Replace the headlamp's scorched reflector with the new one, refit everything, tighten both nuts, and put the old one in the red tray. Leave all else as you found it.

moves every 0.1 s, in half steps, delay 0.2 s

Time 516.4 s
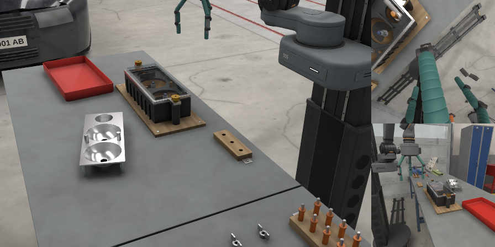C529 R510615635501600500457500590128e547506605

hold
B500495500
B500483500
B500467500
B500453500
B500446500
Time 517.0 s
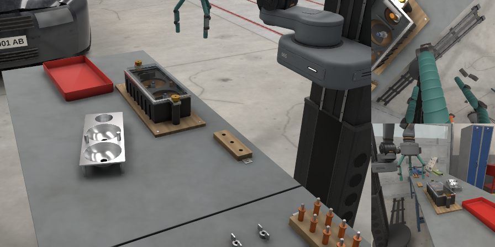C529 R507614640500600501457500590128e544506611

B500447501
B501455501
B501468500
B499485500
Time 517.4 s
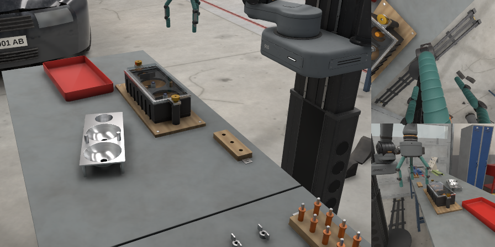C529 R498615660501600500457501590128e537506627

hold
hold
hold
hold
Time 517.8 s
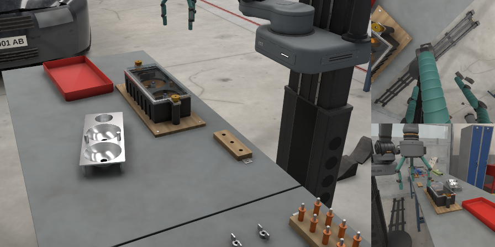C529 R496615664501600500457501590128e533507635

hold
hold
hold
hold
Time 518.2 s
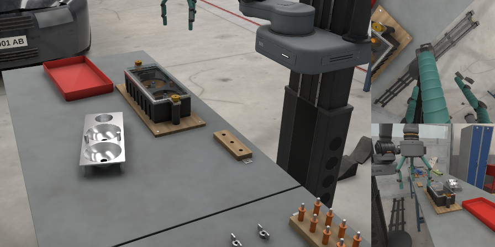C529 R495615665501600500457501590128e533506635

hold
R482506485500540500460
R464514471500582500460
R453518460500600500460
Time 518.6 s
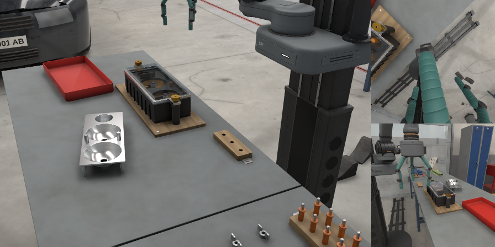C529 R494615664500600500468501595128e531507634

R450518459500604500460
R454516462500608500460
R454516462500608500460
R451516461500608500460
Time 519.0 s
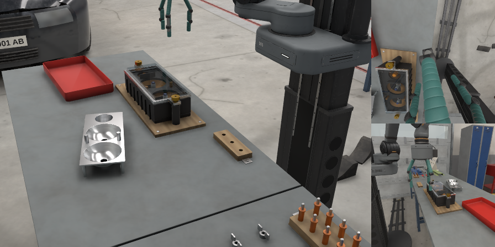C529 R484619655501600499544500590100e522509629

R450518459500608500460
R453518460501608502460
R454516462501608502462
R453516460500608500500
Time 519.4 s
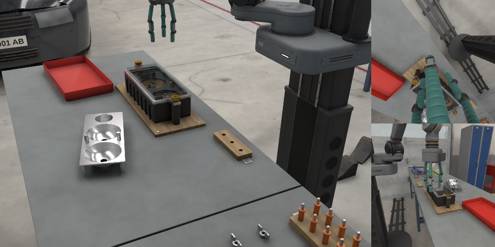C529 R473623646501600499595500530063e513513623

R451518461500606500500
R451518461500608500500
R451518461501608502500
R454516462501608502500
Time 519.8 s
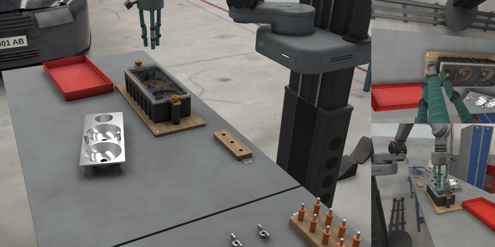C529 R464626639501600499592499461034e506516618

R456518463500606500500
R469522473500602500500
R482522485502592499500
R492514496501556502500
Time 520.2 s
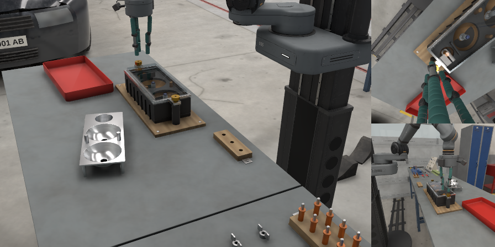C529 R455630631500600499536499407035e499522611

hold
R501500502500502500500
hold
hold
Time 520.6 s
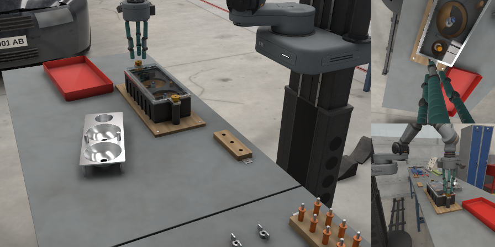C529 R453633630500600500502500400035e496525609

hold
hold
R499512503
R495526504
R495532504
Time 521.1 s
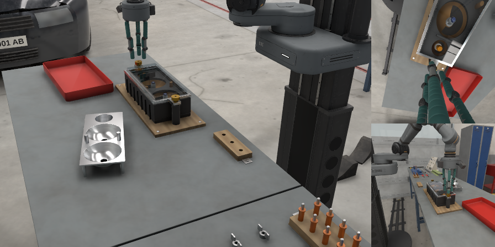C529 R453633630500600500502500400035e496525609

R499528503
R500516500
hold
hold
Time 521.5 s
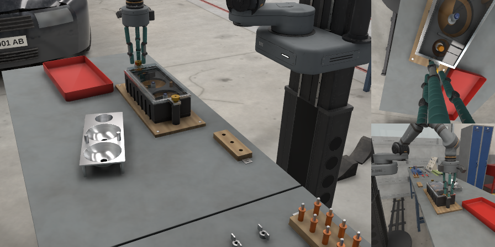C529 R453639631500600500502500400035e494529611

R500500500500500500482
hold
hold
hold
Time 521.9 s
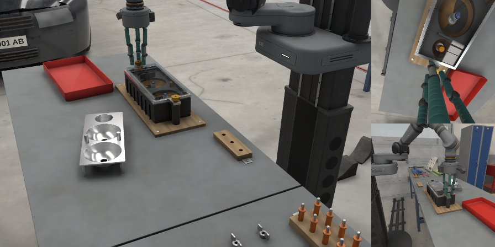C529 R452639630500600500502500400031e494529611

hold
hold
hold
hold
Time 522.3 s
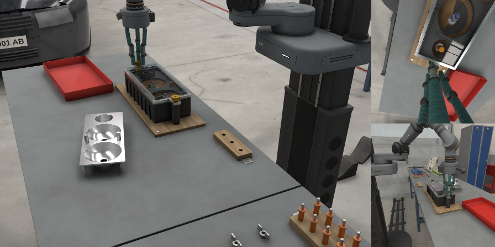C529 R453640630500600500503500400026e494529611

hold
hold
R499500503501454502500
R499498503501408502500
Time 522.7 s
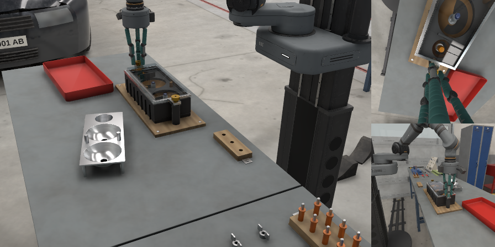C529 R453640630500600500503500400025e494529611

R499500503503390501500e499490515
R499500503503388501500
R499500503500386500500
R499500503500386500500
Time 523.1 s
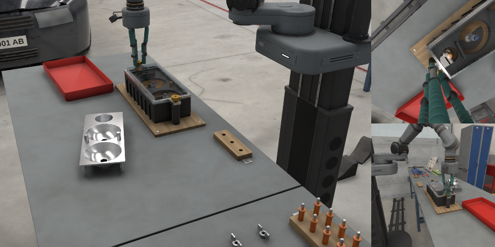C529 R453639630500600500570500428025e494527613

R498498501501388502500
R498498501501388502500
R498500501503388501500
R498500501503388501500
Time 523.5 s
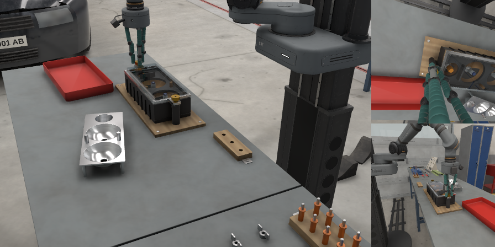C529 R453639630500600499600500504025e494527615

R498500501501388502500
R498500501501388502500
R500498500501388502500
R499498498501388502500
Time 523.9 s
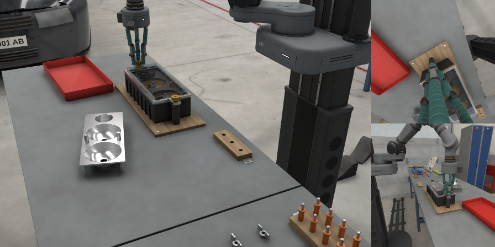C529 R453639630500600500571500570025e494526616

R499500498500388500500
R499500498500388500500
R499500498501390502500
R499500498501390502500
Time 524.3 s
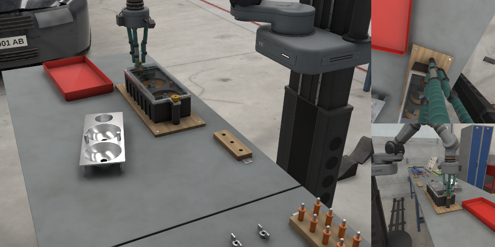C529 R453639630500600500495500600025e495526618

R499500498501388502500
R501500497502388499500
R501500497503388501500
R501500497501388502500
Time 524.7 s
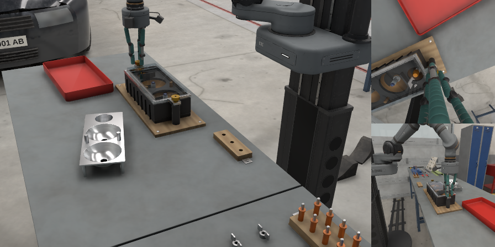C529 R452639630500600500417500555025e496527620

R502500499500388500500
R502500499502390499500
R501500497502390499500
R501498497500396500500
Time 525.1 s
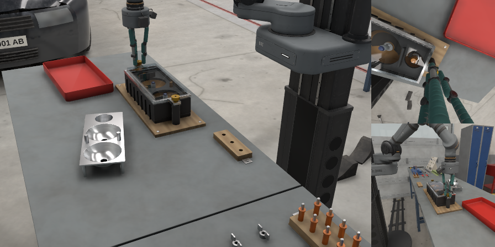C529 R452639630500600500403500475025e496527621

R502500499501434502500
R502500499501476502500
hold
hold
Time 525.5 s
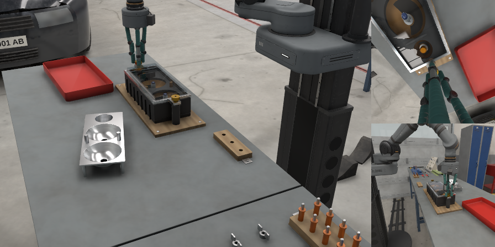C529 R452639630500600500427500432025e497527621

R502500499500502500510
R502500499500502500505
R500500500
hold
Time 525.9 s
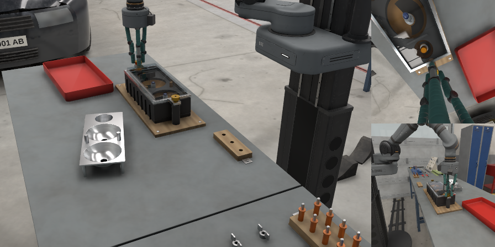C529 R453639630500600500427500432030e497527621

R498494501500508500500
R498484501500522500500
R500482500500550500504
R500492500500584500500
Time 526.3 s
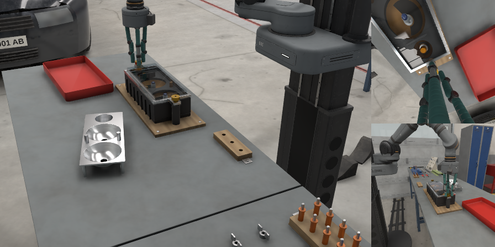C529 R453638630500600500424500435030e497527621

R500500500500606500507
R498500501500612500500
R500500500500612500500
R500500500498612501500
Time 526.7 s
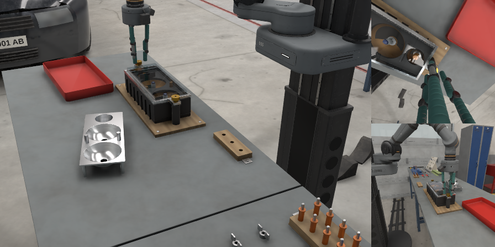C529 R452637630500600500400500505037e497525620

R500500500498612501500
R501500502499612498500
R500500500499612498500
R500500500500612500500e500500500
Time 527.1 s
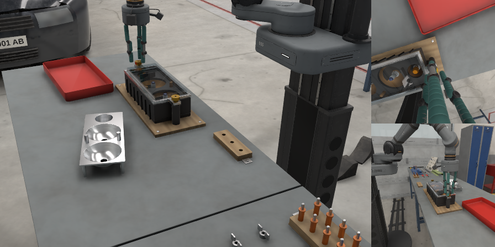C529 R453637630500600500437500578037e496525618

R500500500500612500500
R501500502498612501500
R499500498498612501500
R499500498500610500500
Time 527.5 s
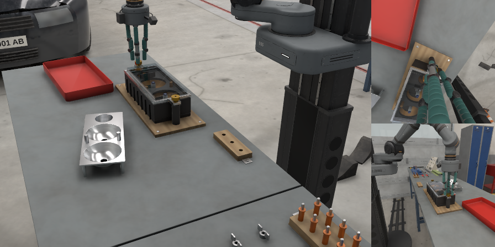C529 R453637630500600500516500599037e496525618

R500500500500610500500
R501500502500612500500
R501500502500612500500
R500500500500612500500
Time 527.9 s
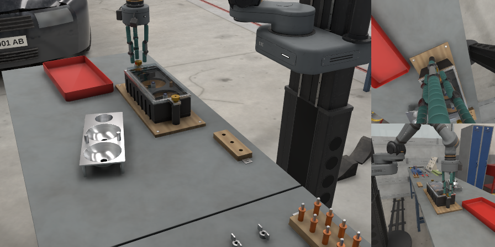C529 R453637630500600500584500554037e495525616

R499500498500612500500
R500500500500612500500
R500500500500612500500
R500500500500612500500
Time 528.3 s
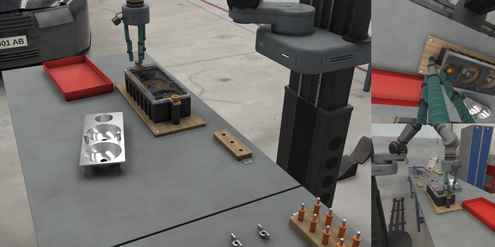C529 R453637630500600500596500473037e495525613

R500502500500612500500
R500506500500610500500
R500510500500594500500
R498512501500566500500
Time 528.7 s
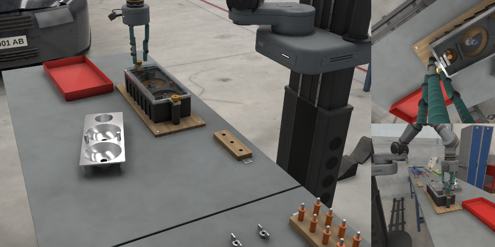C529 R453637630500600500544500410037e495526611

R498510501500536500479
R500504500500514500500
hold
hold
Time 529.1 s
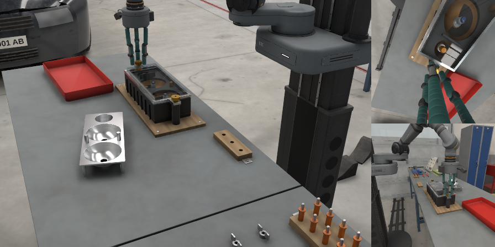C529 R452639630500600500513500401029e494528611

hold
hold
hold
hold
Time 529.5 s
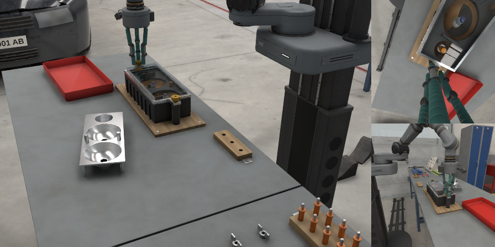C529 R453639630500600500513500401026e494528611

R498500501500474500500
R498500501500426500500
R498500501500392500500
R498498501500382500500
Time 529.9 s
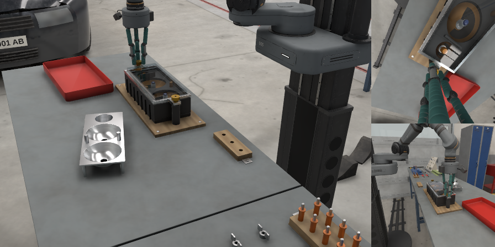C529 R453639630500600500537500407025e494528611

R498498501500382500500
R497498499501380502500
R497498499501380502500
R499500498501380502500
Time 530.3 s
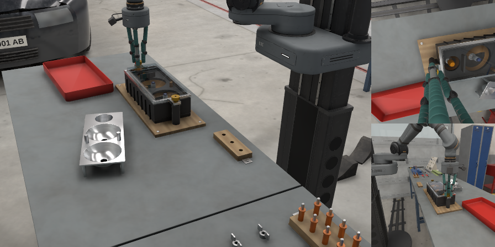C529 R453639630500600500595500470025e494527613

R499500498501382502500
R499500498502382499500
R499500498502382499500
R499500498500382500500
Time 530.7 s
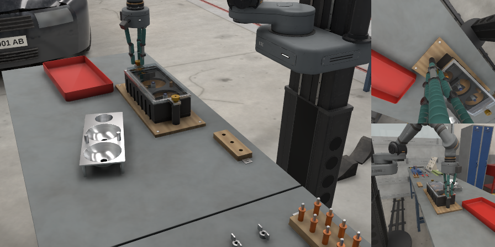C529 R453639630500600500583500555025e494526615

R499500498500382500500e506498517
R500498500501382502500
R500500500501382502500
R500500500501382502500
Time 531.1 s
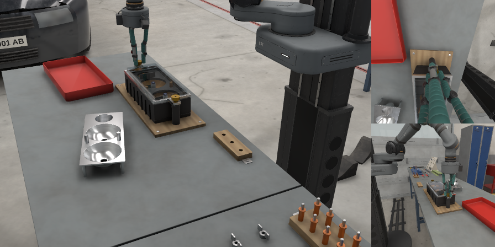C529 R452639630500600500510500600025e495526618

R500500500501380502500
R500500500501382502500
R500500500503382501500
R500500500503382501500
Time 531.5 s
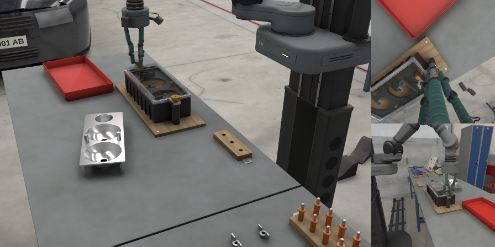C529 R452639630500600499429500570025e496527620

R500500500501382502500
R500500500500382500500
R500500500503380501500
R500500500503382501500
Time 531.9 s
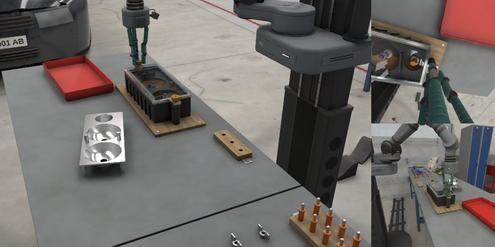C529 R453639630500600499401500489025e496527621

R500500500501408502500
R500500500501456502500
R500500500500488500500
hold
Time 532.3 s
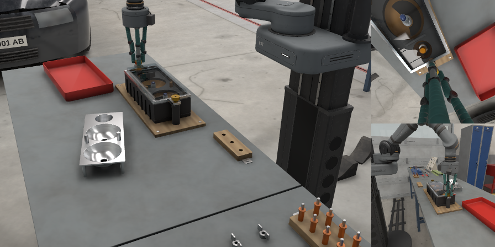C529 R453639630500600500427500432025e497528621

hold
hold
R500500500500500500510
R500500500501500502505
hold
